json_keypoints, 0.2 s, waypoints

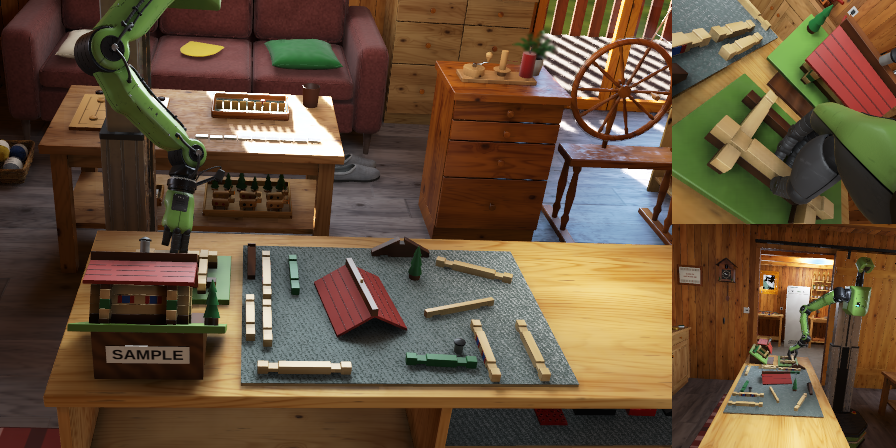R 54 -516 48, -17 0 -99, 2 -100 -1, 13, tips 15 33 124, 24 61 125, 6 61 125, -10 42 56. Base. Camera 193 -2122 1036, 11 87 -49, 99 -9 8
{"arm": {"points": [74.4, -516.0, 166.2, 53.8, -499.1, 48.1, 54.3, -532.4, 47.9], "thumb": [14.8, 32.6, 124.2], "index": [23.9, 61.0, 125.0], "middle": [5.9, 60.7, 125.4], "ring": [-9.9, 42.5, 55.5]}, "base": [0.0, 0.0, 0.000]}

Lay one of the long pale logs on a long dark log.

{"arm": {"points": [74.5, -516.1, 165.1, 53.8, -505.7, 46.9, 54.1, -526.1, 46.8], "thumb": [15.3, 45.6, 120.2], "index": [23.0, 55.2, 123.2], "middle": [5.6, 53.5, 122.5], "ring": [-9.9, 42.5, 55.4]}}
